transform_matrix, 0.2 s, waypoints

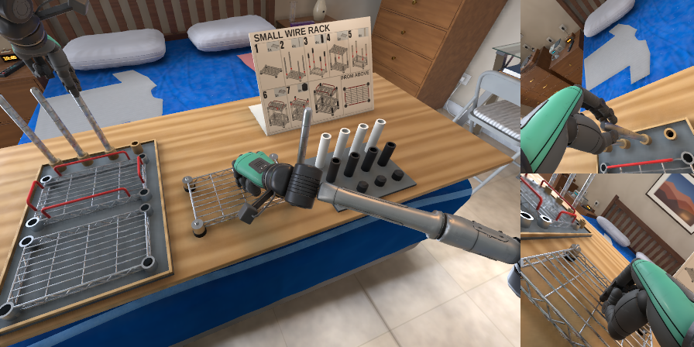R 523 99 233, 28 28 -92, 64 66 40, 0, tips 21 44 80, 17 51 125, 6 44 74, -10 40 66, -22 38 60. L 628 499 416, -1 0 -100, -76 -65 1, 9, tips 16 -33 125, 24 -55 125, 6 -59 126, -10 -40 62, -21 -39 56. Base. Head 6 39. Camera 140 8 687, 68 8 -73, 10 -100 -1
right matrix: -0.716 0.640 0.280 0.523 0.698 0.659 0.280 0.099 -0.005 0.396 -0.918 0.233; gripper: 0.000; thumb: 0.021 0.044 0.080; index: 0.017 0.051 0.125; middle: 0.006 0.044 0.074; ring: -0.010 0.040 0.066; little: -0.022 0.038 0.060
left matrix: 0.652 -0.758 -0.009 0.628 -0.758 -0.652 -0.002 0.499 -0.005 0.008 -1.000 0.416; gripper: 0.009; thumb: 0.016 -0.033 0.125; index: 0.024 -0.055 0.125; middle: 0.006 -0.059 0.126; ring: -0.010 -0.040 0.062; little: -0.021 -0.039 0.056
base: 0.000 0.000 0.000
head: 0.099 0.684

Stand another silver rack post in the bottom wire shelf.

right matrix: -0.713 0.649 0.265 0.524 0.701 0.664 0.259 0.097 -0.007 0.371 -0.929 0.217; thumb: 0.021 0.044 0.081; index: 0.017 0.050 0.124; middle: 0.006 0.044 0.075
left matrix: 0.652 -0.758 -0.012 0.630 -0.758 -0.652 -0.002 0.500 -0.006 0.010 -1.000 0.414; gripper: 0.000; thumb: 0.016 -0.038 0.123; index: 0.024 -0.053 0.125; middle: 0.006 -0.055 0.124; ring: -0.011 -0.041 0.061; little: -0.021 -0.040 0.055
